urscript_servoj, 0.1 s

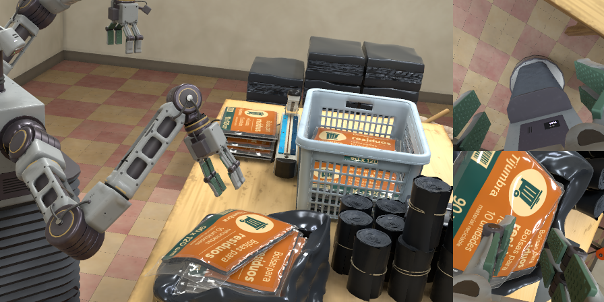R joints -35 72 79 114 59 -114 -45, 358 -701 1050, 31 -46 -83, 45 -70 56, 45. L joints 138 13 -90 73 -46 111 -111, 428 -35 1224, 0 0 -100, 0 -100 0, 112. Torso joints 156. Camera -542 -1803 1713, 58 72 -38, 80 -60 8
servoj([-0.6129, 1.2502, 1.3857, 1.9864, 1.0298, -1.9937, -0.7816]) # right
rq_move(153) # right
servoj([2.4101, 0.2190, -1.5747, 1.2805, -0.8003, 1.9386, -1.9305]) # left
rq_move(0) # left
set_torso([0.156])

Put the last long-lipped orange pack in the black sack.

servoj([-0.6163, 1.2648, 1.3483, 1.9270, 1.0583, -2.0197, -0.7074]) # right
rq_move(62) # right
